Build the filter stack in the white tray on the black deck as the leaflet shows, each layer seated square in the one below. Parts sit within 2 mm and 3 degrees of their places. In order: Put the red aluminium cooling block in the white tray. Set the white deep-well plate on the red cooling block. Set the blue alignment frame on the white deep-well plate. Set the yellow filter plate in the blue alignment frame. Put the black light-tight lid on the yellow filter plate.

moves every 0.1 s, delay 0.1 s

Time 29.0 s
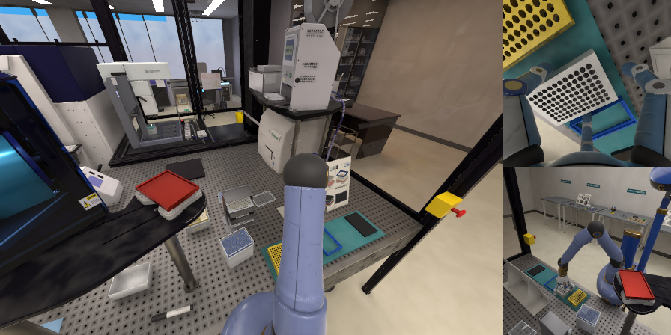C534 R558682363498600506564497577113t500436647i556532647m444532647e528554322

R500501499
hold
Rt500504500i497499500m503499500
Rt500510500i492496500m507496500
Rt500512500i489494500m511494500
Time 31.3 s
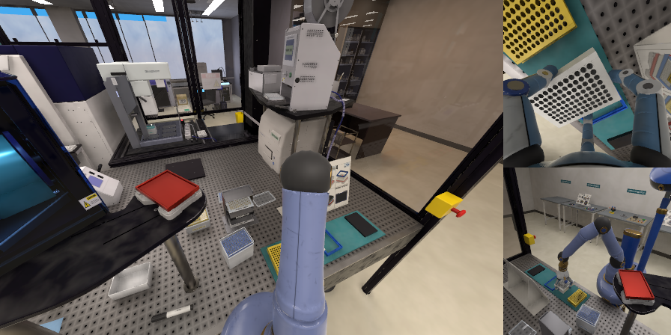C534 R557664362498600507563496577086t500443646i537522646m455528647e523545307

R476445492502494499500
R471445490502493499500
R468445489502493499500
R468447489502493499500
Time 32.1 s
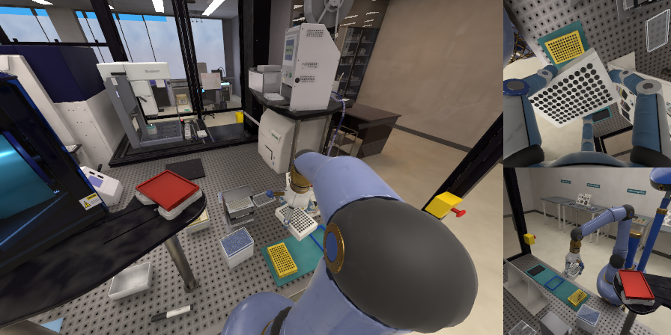C534 R533617353499599515546487588086t500443646i537522646m455527647e530536264

R465447494502493499500
R464447498501492500500
R463448502500492500500
R462450506500492500500
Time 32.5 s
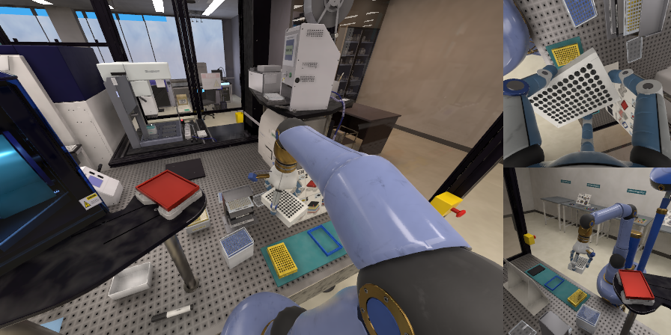C534 R519594351499598518536483592086t500443646i537522646m455527647e531537261

R461450508500492501500
R459450509499492501500
R459453510499492500500
R453458506498492500500
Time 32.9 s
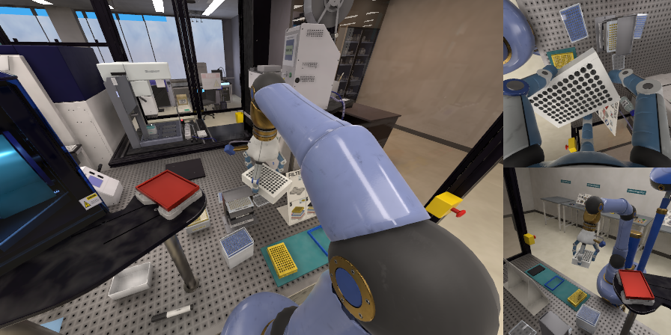C534 R502572354497598518526484595086t500443646i537522646m455527647e524536271

R448466499498493501500i486490497m520480495
R443478490497494502500
R441489482496495502500
R440495478496495502500
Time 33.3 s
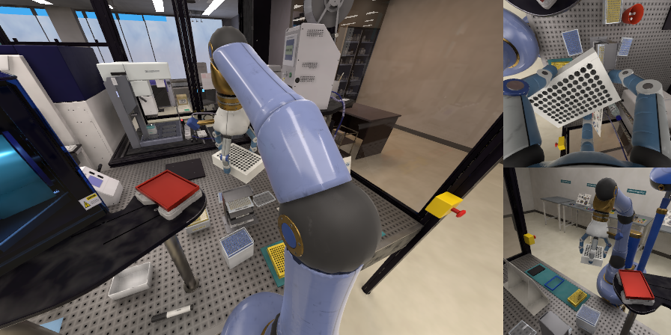C534 R480560352495599514517487598086t500443646i537522646m455527647e515537281

R441498477496496502500
R447499479497497502500
R456499482497497502500i487490497m520480495
R467500486497497502500
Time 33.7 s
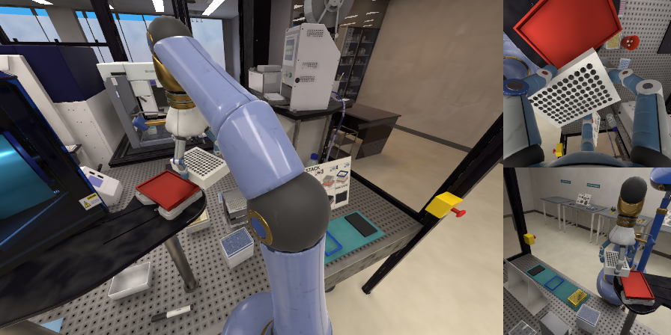C534 R455558342492599509512492599086t500443646i537522646m455527647e506539286

R477500491
R488500495499499501500
R496500498
hold
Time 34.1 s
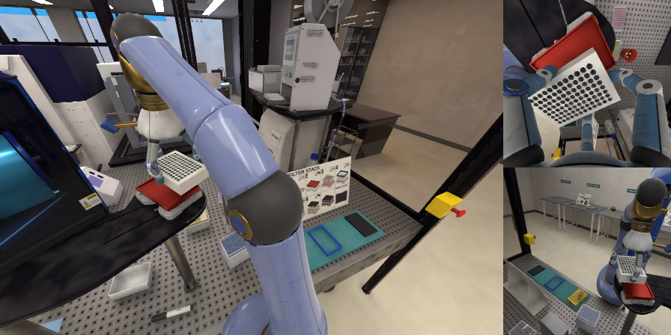C534 R448558340491599507510494599086t500443646i537522646m455527647e503540288

Ri488490497
hold
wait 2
R495502499
R489504497
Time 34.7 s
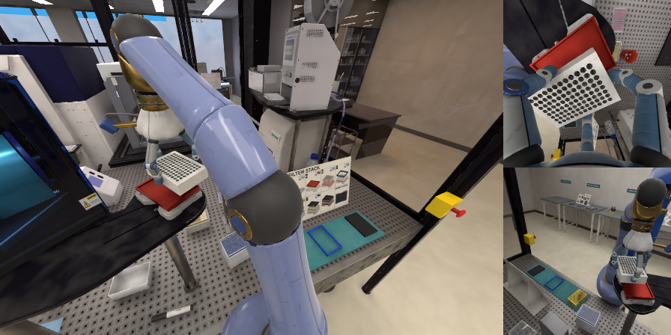C534 R448558340491599507510494599086t500443646i537521646m455527647e503540288

R483507496499499499500
R481508496499499498500
R485510497499499498500i489490498m520479495
R491510497498499498500
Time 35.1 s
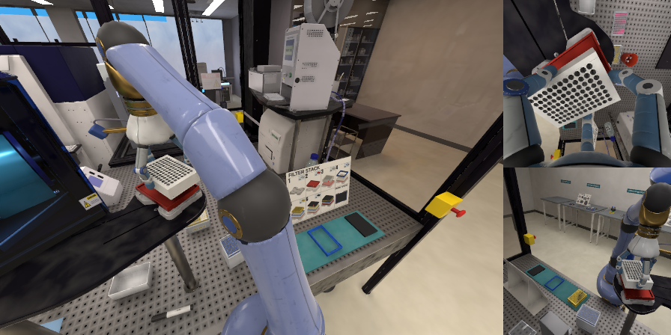C534 R441562338494600506509495599086t500443646i537521646m455527647e498542290

R497508498498500498500
R499506500499500498500
hold
hold
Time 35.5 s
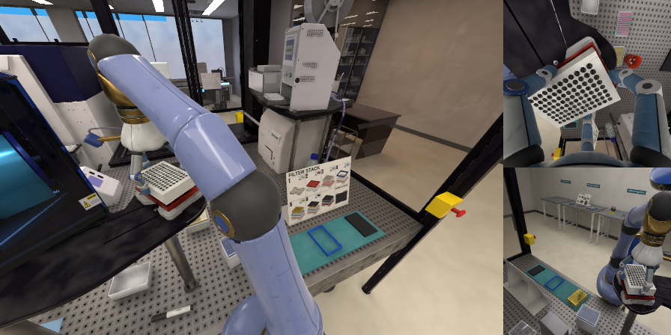C534 R440565338496600504509496600086t500443646i537521646m455527647e497543291

hold
R500501500
R500503500
R500504500
R500504499
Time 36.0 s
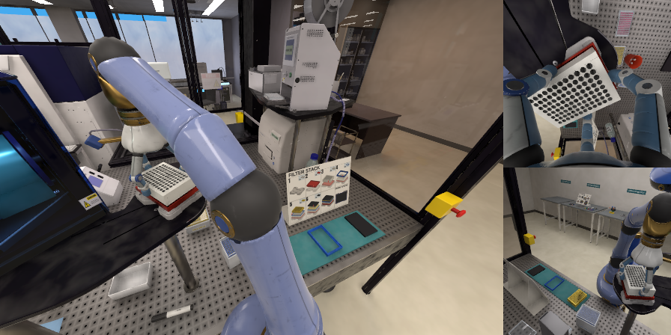C534 R439566338496600504509496600086t500443646i537521646m455527647e497542290

R500504499
R500504500
R500504500
hold
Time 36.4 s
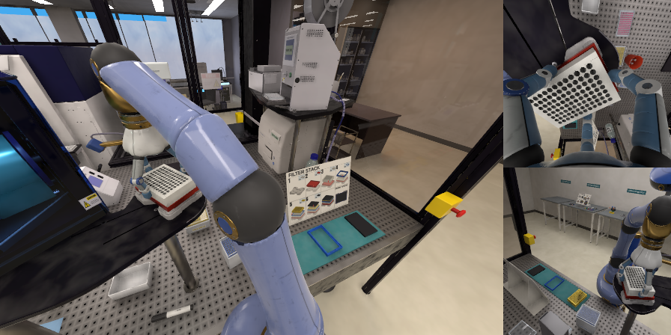C534 R439567338496600504509496600086t500443646i538521646m455527647e498542289

Ri490490498
R500500500
hold
hold
R500500500
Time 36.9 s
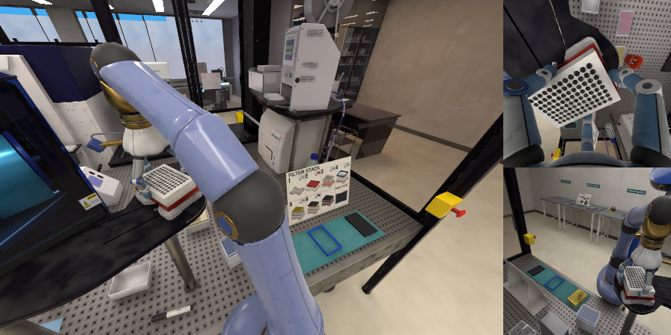C534 R440567338496600504509496600087t500442646i538521646m454527647e498542289

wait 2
Rt500511500i495495499m511490499
Rt500499500i499500500m500500501
Ri501500500m499500500
Rt500499500i501501500m499500500
Rt500499500i502501500m499500500
Rt500498500i503501500m498501500
Rt500492500i511506500m492504500
Rt500489500i517510500m488506499
R500500500t500493500m492504499
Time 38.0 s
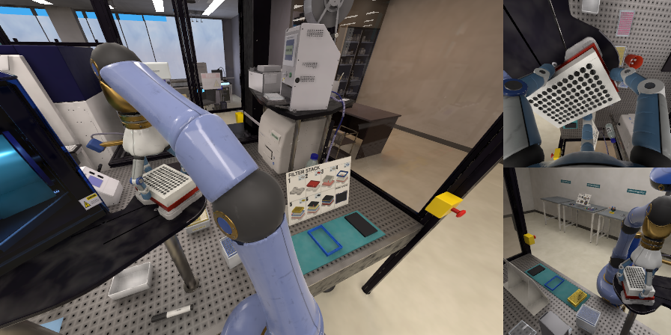C534 R439567338496600504509496600101t500435646i545525647m449530647e498542290

Rt500499500i509506500m496502500
Rt500503500
Rt500503500
hold
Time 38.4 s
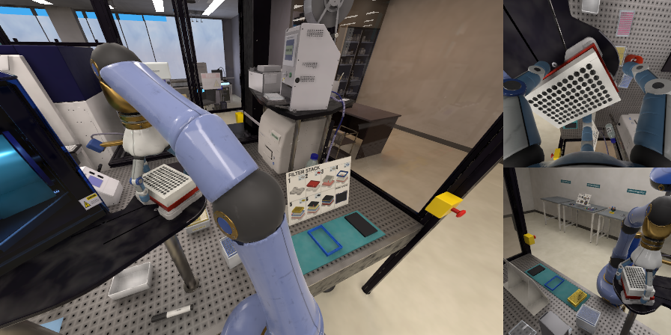C534 R439567338496600504509496600117t500434646i557533647m442534647e498542290

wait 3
R500497500
R500493499501499502500
R500487499503499504500
R501481499504500505500
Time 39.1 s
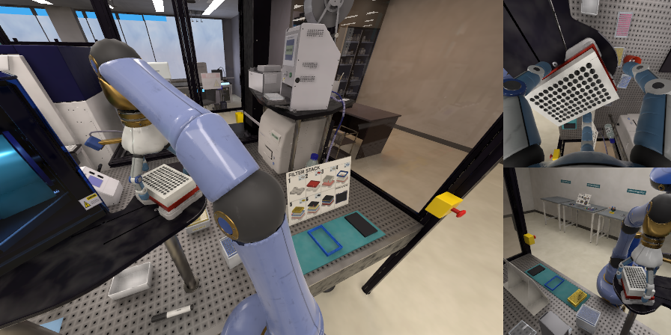C534 R439563337492599507508494599117t500434646i557533647m442533647e499542289

R502476500504501507500
R505472500505500509500
R514471502508502511500
R525473506510507512500
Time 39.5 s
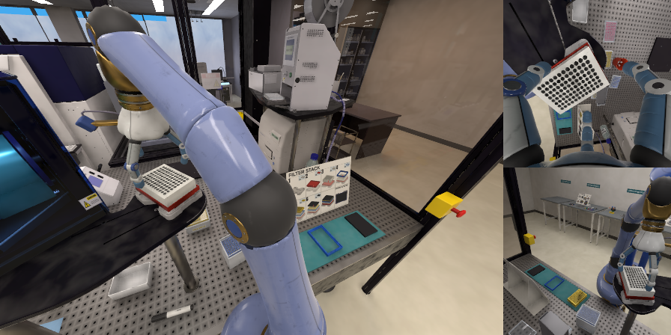C534 R442553338481597515511487599116t500434646i557533647m443533647e504539285

R537480514510515511500t500498500i502501500m498501500
R547489525510524510500
R553495531509529508500i502501500
R556498531509531508500
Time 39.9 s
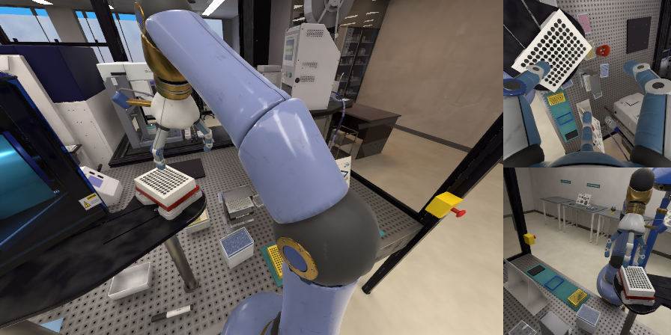C534 R461547348475590536543478587120t500432646i559534647m441534647e519536273

R558502529509530507500
R560506524508529506500
R561511518508527506500
R561516512507524505500
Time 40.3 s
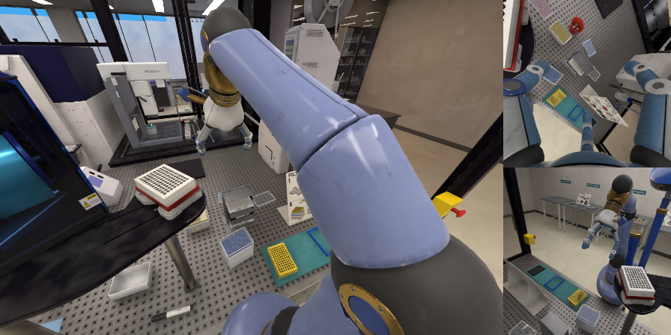C534 R490551359486581557580476554121t500432646i559534647m441534647e530537261

R563519509506523505500
R562520508506522505500
R562520507506521504500
R562520507506521504500e506506479
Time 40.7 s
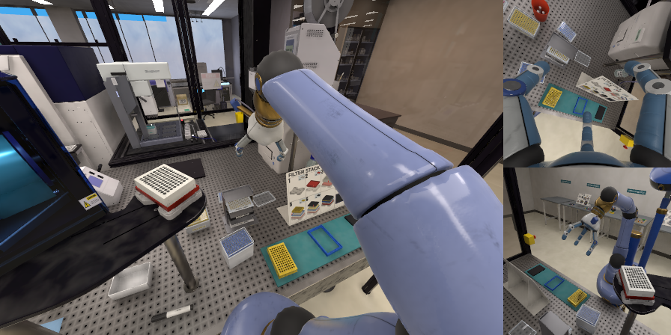C534 R517559363500575566595479524121t500432646i559534647m441534647e536540249

R562521508506522505500e503505484
R562521508505522505500
R562521507505521504500
R562521508506522504500
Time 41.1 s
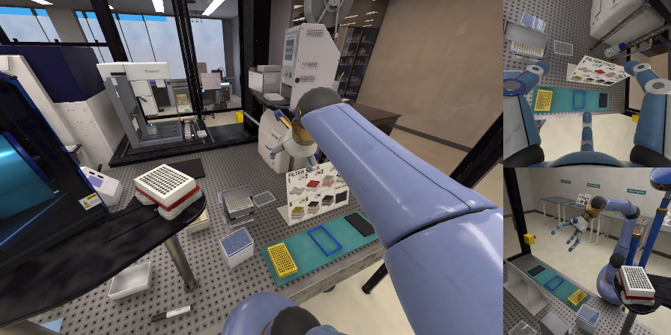C534 R541567366514571569599486495121t500432646i559534647m441534647e535541243

R562521508506522505500
R561521508505521505500
R558519508505520504500
R551517507505518503500
